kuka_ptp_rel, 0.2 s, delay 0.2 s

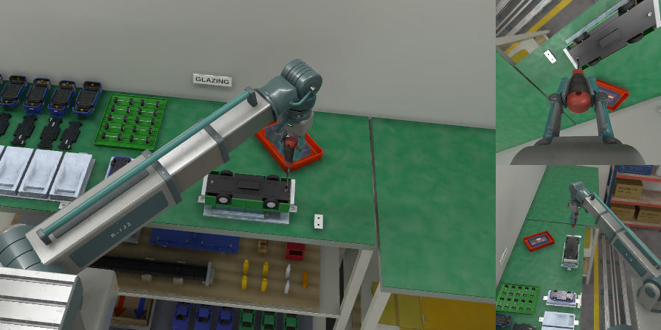R joints 48 104 112 112 0 -104 -19, 494 -491 233, 0 0 -100, 49 87 0, 28. Torso joints 599. Base. Camera -562 -425 1337, 67 2 -74, 9 -99 5

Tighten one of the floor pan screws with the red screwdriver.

PTP_REL {A1 0.01, A2 0.00, A3 0.3, A4 0.3, A5 0.07, A6 -0.06, A7 23.67}
GRIP(23.1)
